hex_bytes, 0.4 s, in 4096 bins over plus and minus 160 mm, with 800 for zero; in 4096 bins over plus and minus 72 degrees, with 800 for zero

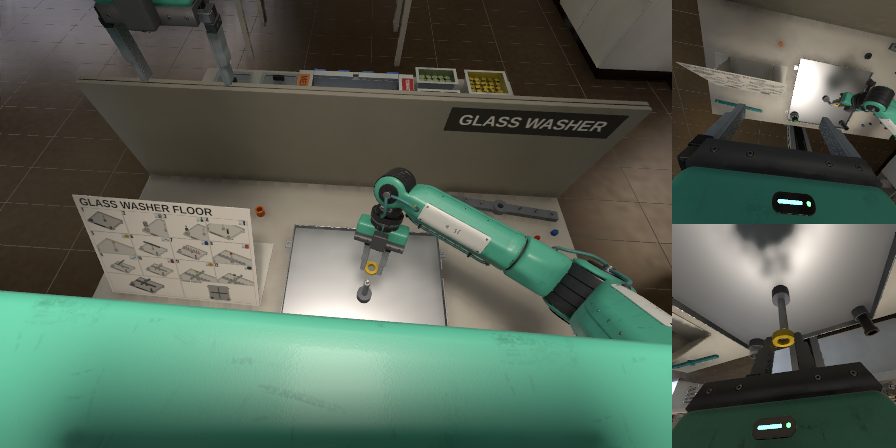R 86 687 278, -17 87 -47, 95 0 -33, 29. L -212 268 401, 0 100 0, 100 0 -8, 110. Base. Head 4 60. Camera 851, 0 87 50, 100 0 0

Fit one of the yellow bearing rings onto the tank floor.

7BB7FE843800800800FFF800800800800800800000800800800800800
